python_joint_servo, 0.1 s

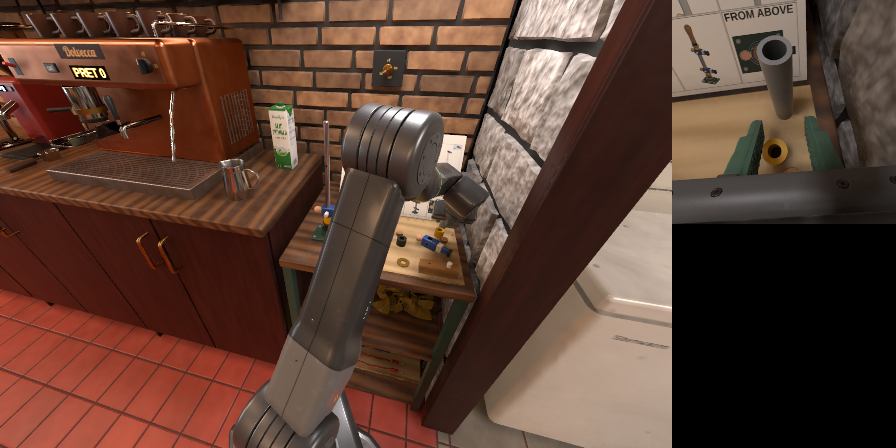R joints 56 40 69 25 33 -37, 444 -576 58, 55 -39 -74, -58 -82 0, 38. Torso joints 280. Base. Camera -86 -30 530, 77 -25 -59, -31 -95 0
arm.servo_j([0.972, 0.691, 1.213, 0.437, 0.577, -0.643])
arm.gripper.move(0.038)
torso.move(0.280)
base.move(0.000, 0.000, 0.000)

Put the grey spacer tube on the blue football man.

arm.servo_j([0.962, 0.724, 1.176, 0.425, 0.576, -0.624])
